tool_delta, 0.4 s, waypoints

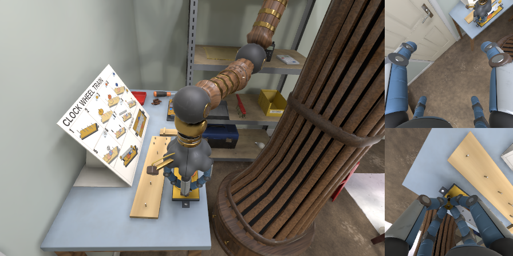R 12 499 362, 0 100 1, 8 -1 100, 17, tips 0 -19 179, 18 0 178, 0 18 179, -19 0 179. L 317 -7 -10, -51 86 -2, -8 -2 100, 195, tips 0 110 179, 110 0 179, 0 -110 179, -110 0 179. Camera 575, 4 61 79, 100 -6 0

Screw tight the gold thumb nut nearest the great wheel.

R500500499500500460505t500497500i503500500m500503500r497500500 L500500500500500500500
